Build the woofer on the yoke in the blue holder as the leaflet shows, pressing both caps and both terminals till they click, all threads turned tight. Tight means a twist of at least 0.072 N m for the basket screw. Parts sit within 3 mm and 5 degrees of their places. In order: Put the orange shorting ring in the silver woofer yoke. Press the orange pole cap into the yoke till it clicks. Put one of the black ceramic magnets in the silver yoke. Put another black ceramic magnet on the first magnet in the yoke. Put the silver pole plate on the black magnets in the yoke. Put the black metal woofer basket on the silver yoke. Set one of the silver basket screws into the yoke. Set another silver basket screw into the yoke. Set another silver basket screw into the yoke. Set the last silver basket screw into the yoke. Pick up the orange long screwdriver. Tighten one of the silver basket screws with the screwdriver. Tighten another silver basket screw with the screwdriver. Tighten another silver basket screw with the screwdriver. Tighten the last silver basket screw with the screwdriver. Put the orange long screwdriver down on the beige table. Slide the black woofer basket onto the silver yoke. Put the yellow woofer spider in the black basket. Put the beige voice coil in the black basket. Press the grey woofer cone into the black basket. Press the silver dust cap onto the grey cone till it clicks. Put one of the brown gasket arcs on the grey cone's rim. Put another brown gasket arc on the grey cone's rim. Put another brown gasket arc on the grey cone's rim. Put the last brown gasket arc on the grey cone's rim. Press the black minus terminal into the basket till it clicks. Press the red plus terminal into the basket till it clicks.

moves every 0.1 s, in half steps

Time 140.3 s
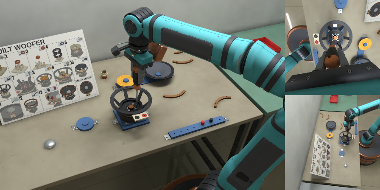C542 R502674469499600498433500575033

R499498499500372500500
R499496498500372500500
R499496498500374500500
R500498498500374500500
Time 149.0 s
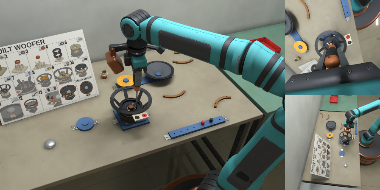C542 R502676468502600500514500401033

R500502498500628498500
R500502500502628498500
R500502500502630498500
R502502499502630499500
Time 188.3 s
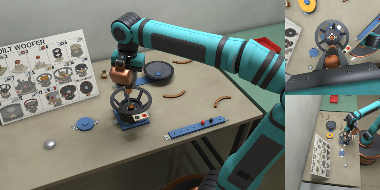C542 R494676465501600503596499473033

R499500498500590500500
R500500500499620498500
R500500500500626500500
R502500499500630500500
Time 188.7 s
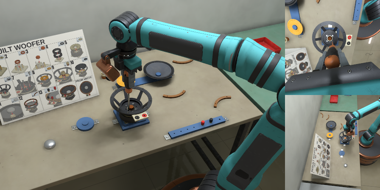C542 R494676465504600501553499415033

R501500498500630500500
R500500500500628500500
R500500500500628500500
R502500500500628500500
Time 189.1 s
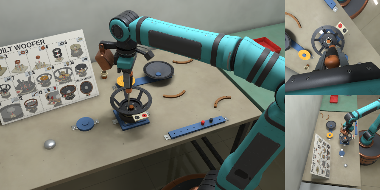C542 R494676465503600498473499404033

R502500500500628500500
R502500499502628499500
R502500499502628499500
R501500499500628500500
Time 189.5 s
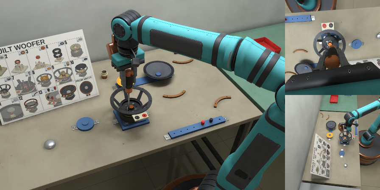C542 R494676465501600496411499455033

R503500499500628500500
R503500499500628500500
R502500498500626498500
R502500498500626498500
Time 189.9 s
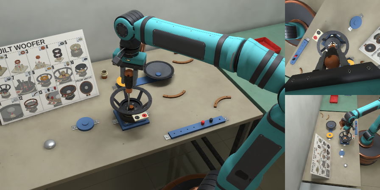C542 R494676466498600496406499535033

R501500498500626500500
R503500496502628499500
R502500496502626499500
R501500498500624500500
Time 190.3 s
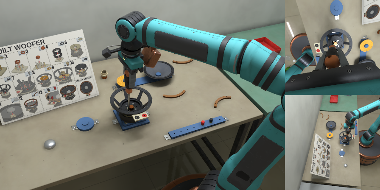C542 R494676465496600499452499588033

R501500498500622500500
R501500498500620500500
R502496498500590500500
R502488498500546500500
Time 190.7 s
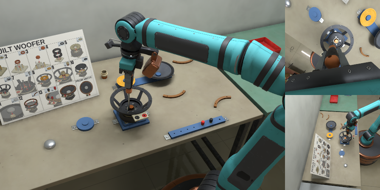C542 R494676465496600501527500596033

R502486500500484500500
R502490499500428500500
R500496500500392500500
R500498500502380500500
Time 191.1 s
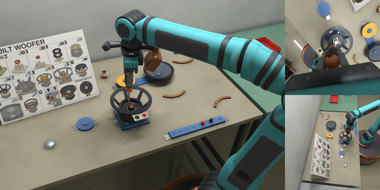C542 R494675465496600500482500598033

R500496500502378500500
R501496498500378500500
R501498498500376500500
R501498498500374500500
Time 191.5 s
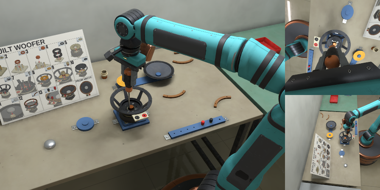C542 R494675466498600497417500556033

R499496498501372502500
R499496498501372502500
R499498498500372500500
R502498498500372500500
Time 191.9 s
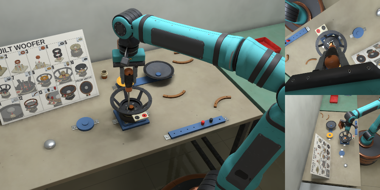C542 R494675466500600497403500476033

R500498498498374500500
R501498498499374502500
R499498497500374500500
R501498496500372500500
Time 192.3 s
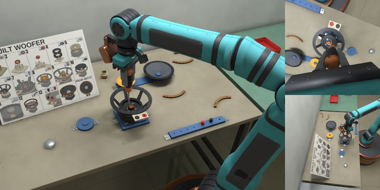C542 R494675465503600498451500413033

R502498496500372500500
R501498497498372501500
R502496498500372500500
R502496498500372500500
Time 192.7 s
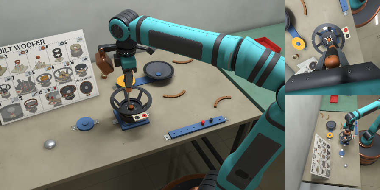C542 R494675465504600501531499405033

R503498497500374500500
R503498497500374500500
R504498498500372500500
R503500497500392500500
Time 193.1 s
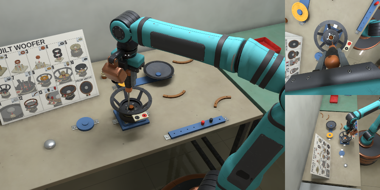C542 R494675465502600503591499458033

R502506499500436500500
R502508499
R502506499
hold
R501500498
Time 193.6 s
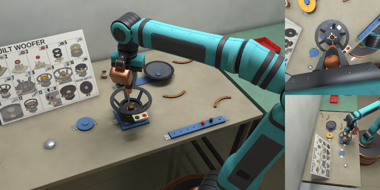C542 R494676465502600503597499475033

hold
hold
R501500498500542500500
R500500498500584500500
R500502500500612500500
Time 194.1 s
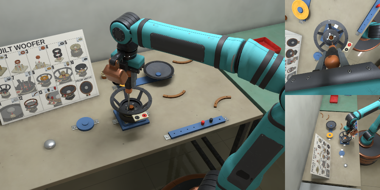C542 R494676465503600503584499445033

R500502500500618500500
R502502499500618500500
R501502498500618500500
R501502498500620500500
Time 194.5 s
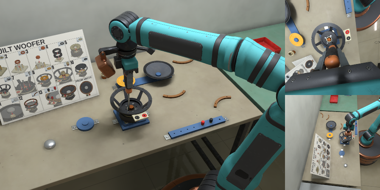C542 R494676465504600500524499403033

R500502500500616500500
R500502500500600500500
R500502500500584500500
R502502498502572500500
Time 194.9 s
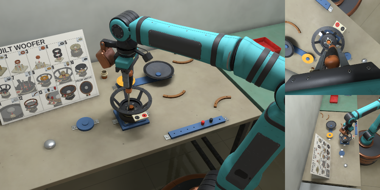C542 R494676465503600497463499407033

R501500497502570499500
R502500499500568500500
R502500499500568500500
R502502499500568500500
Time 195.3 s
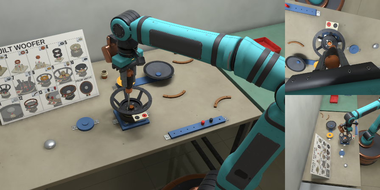C542 R494676465502600496427499431033

R501502499500568500500
R501502498500568500500
R501502498500568500500
R501502498500568500500
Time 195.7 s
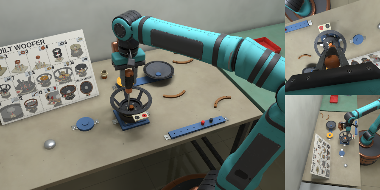C542 R494676465500600496405499468033

R501502498500566500500
R501502498500552500500
R500502498500538500500
R500502498500528500500
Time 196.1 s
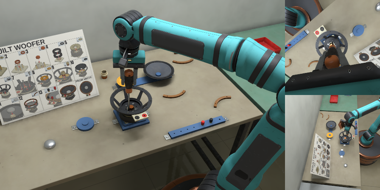C542 R494676466499600496400499498033

R500502498500524500500
R502502498500524500500
R502498498500498500500
hold
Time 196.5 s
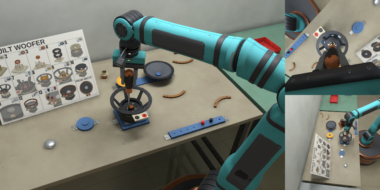C542 R494676466499600496400499504033

hold
hold
hold
R500488498
R500480498500492500500
